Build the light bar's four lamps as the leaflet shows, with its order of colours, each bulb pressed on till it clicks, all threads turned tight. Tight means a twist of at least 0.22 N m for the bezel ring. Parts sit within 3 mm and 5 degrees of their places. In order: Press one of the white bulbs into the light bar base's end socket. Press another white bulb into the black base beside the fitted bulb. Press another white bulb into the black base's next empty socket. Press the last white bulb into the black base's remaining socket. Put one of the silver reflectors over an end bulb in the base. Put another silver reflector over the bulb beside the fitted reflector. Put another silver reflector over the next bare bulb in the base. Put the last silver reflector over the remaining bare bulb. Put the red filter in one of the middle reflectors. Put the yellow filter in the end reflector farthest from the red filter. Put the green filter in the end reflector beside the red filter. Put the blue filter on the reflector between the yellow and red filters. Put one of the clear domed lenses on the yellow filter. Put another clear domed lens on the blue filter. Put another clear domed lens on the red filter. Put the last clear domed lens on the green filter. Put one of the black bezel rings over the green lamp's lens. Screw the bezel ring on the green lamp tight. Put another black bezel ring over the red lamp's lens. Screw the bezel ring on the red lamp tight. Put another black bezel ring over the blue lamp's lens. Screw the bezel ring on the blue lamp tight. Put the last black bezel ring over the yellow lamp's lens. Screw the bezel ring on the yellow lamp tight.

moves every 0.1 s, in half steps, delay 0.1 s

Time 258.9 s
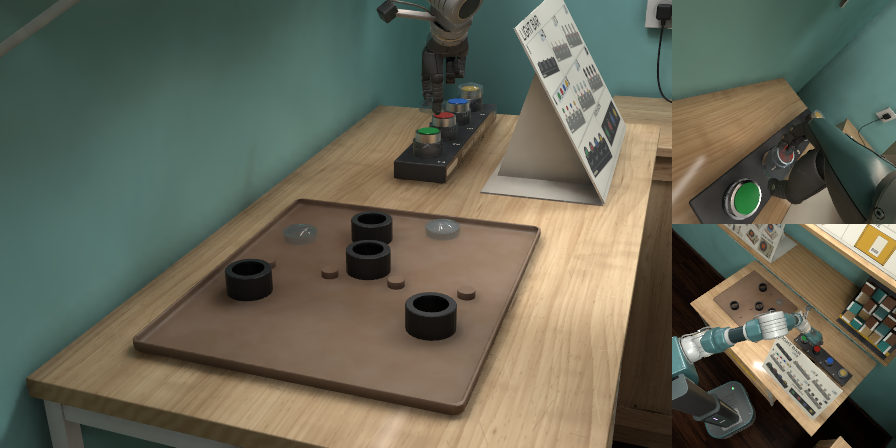C523 R541598616500600500502500600043t515516624i524574626m506573625r490543556l478542550e596488576

R546500596500522500500
R544502592502522499500
R541506585502520499500
R532512564502516499500
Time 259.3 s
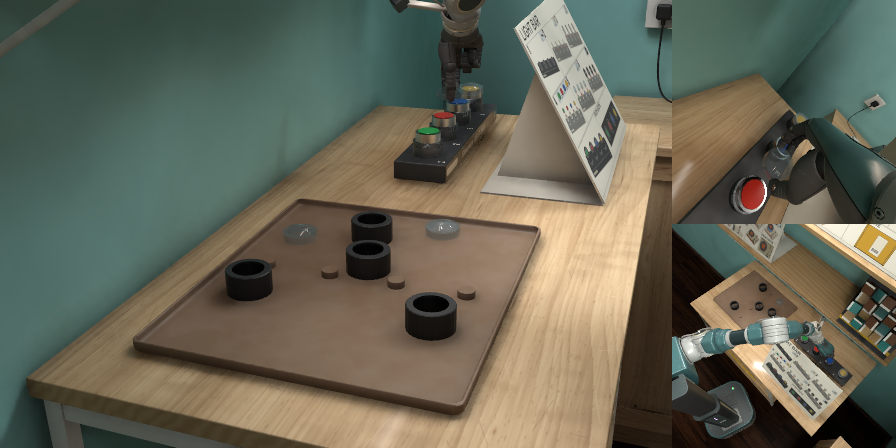C523 R550599637500600500518500598043t514516624i524574625m506574625r490543556l478542550e598493580

R523514542503512501500
R510510518
R503502503t502515498
R500498496500500500500
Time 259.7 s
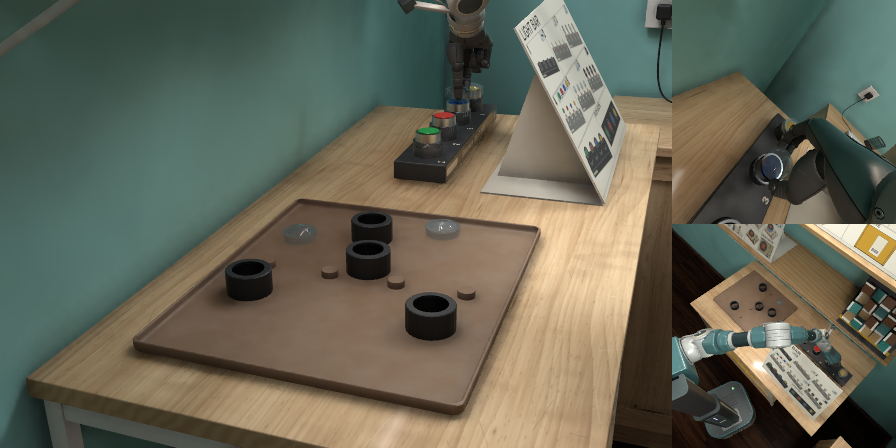C523 R554601645500600500524500597043t514516624i524574625m506574625r490543556l478542550e598496582

hold
hold
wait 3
R501500493
hold
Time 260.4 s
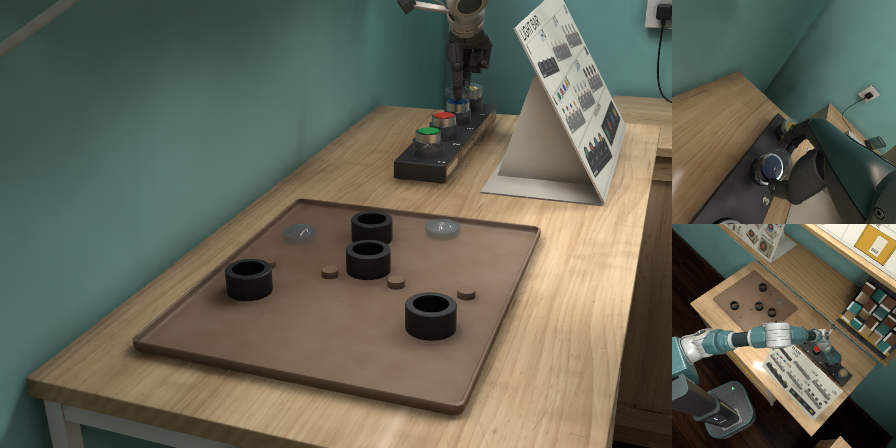C523 R554601645500600500524500597043t514516624i524574625m506573625r490543556l478542550e598496582

hold
hold
R494502492507500486500
R490506487514500477500t503516498
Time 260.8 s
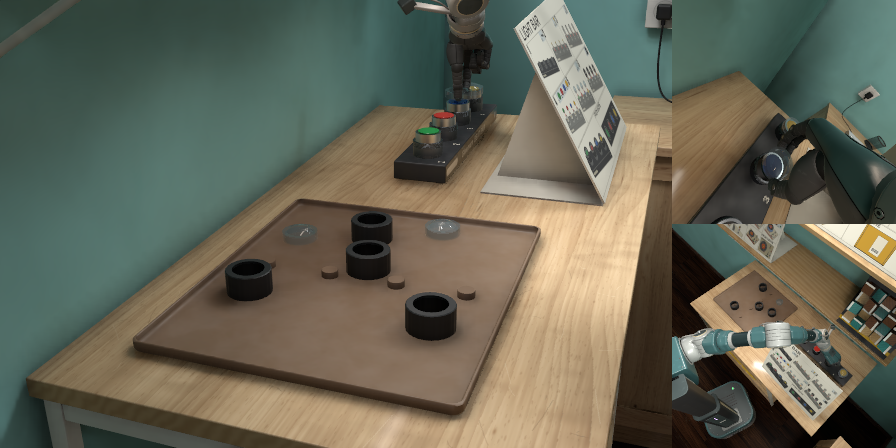C523 R554601645500600500525500597043t515516624i524574625m506573625r490543556l478542550e596497581

R487510486516500476500
R494508492512500482500
hold
R506498499503500497500
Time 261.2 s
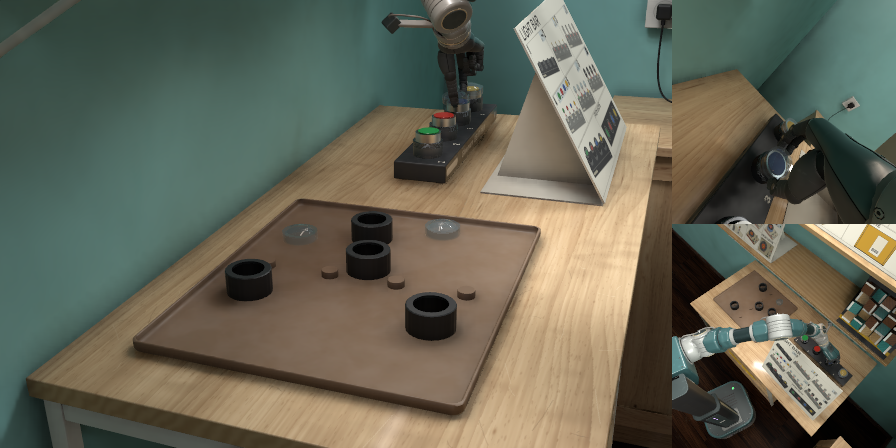C523 R552604643516598509523487596043t516516624i524574625m506573625r490543556l478542550e588500578

R509498500
R509500500498500501500
R506502499495500509500
R506504499492500517500t500515498
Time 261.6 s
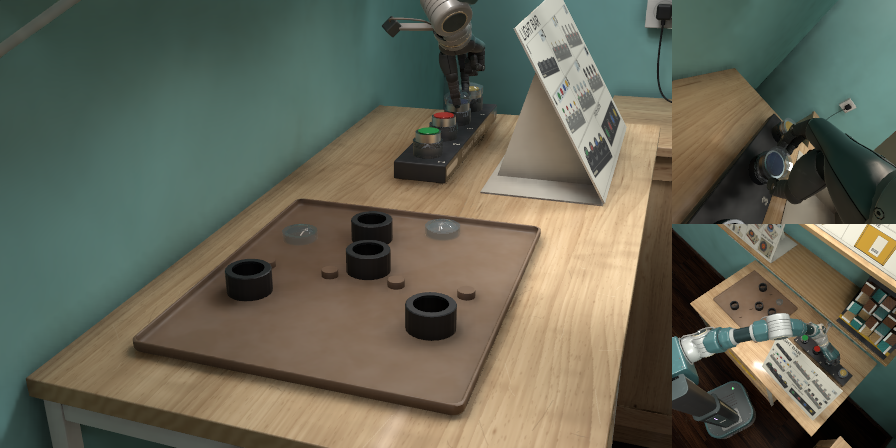C523 R554604644515598509523488596043t516516624i524574625m506573625r490543556l478542550e589499579

R506506498487500521500
R504506498486500523500
R504506498491500515500
R501504497
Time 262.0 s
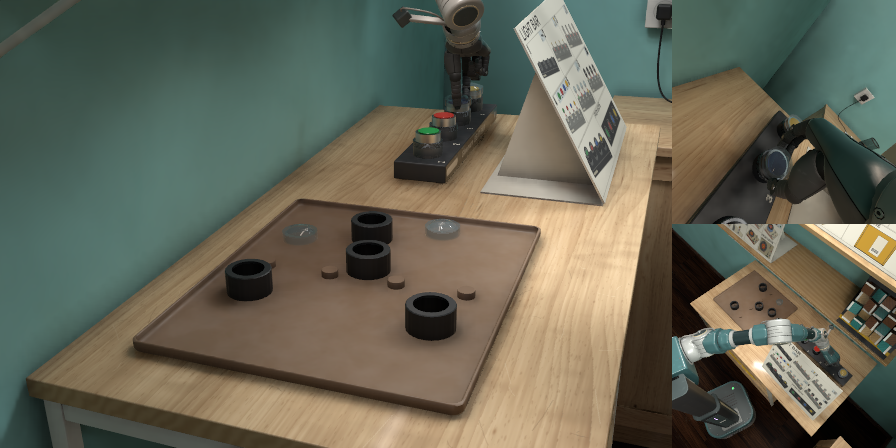C523 R554605644501600500524499597043t516516624i524574625m506573625r490543556l478542550e596499582

hold
hold
R500500496
hold
